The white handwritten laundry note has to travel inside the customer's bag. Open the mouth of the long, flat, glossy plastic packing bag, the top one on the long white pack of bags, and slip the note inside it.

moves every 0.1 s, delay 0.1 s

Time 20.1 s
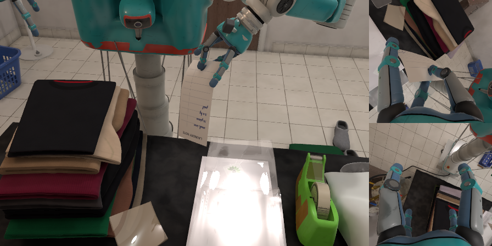C539 R390584455491597523585520452126t500427623i572500623m500573623r427500623e338541487 L513600424431571484431429486000t500506625i579500621m500496627r425500622e601584479

L535518503498492508500e515515545
L539520503497490509500e509533546
L545523503497488511500
L546526506496487512500
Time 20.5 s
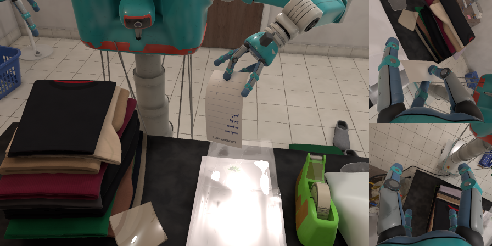C539 R390584455491597523585520452126t500427623i572500623m500573623r427500623e338541487 L528608425426560472443420481000t500506625i579500621m500496627r425500622e607591499

L539526510495488512500
L532527513494488513500
L524526515493489513500
L520527517492489512500
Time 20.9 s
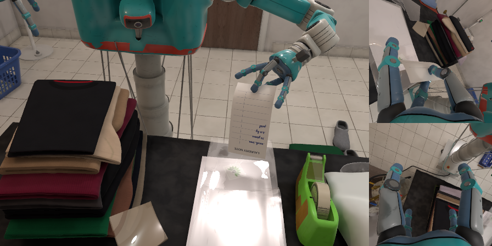C539 R390584455491597523585520452126t500427623i572500623m500573623r427500623e338541487 L545619428422543454463410479000t500506625i579500621m500496627r425500622e604610522

L517529517492490512500
L514532516494492509500
L508534512497496505500
L504533508
